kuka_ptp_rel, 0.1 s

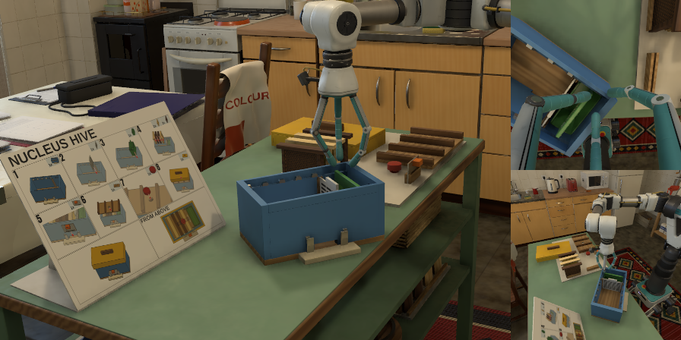R joints 98 28 -89 85 -89 93 2, 573 -44 139, 0 -1 -100, -58 -81 1, 34, tips 0 -16 199, 23 14 200, -24 14 200. Torso joints 277. Base. Camera 31 1272 631, 47 -82 -34, -88 -48 -5

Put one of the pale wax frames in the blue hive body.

PTP_REL {A1 -0.06, A2 0.95, A3 0.10, A4 -2.44, A5 -0.08, A6 0.07, A7 -6.08}
GRIP(33.7)
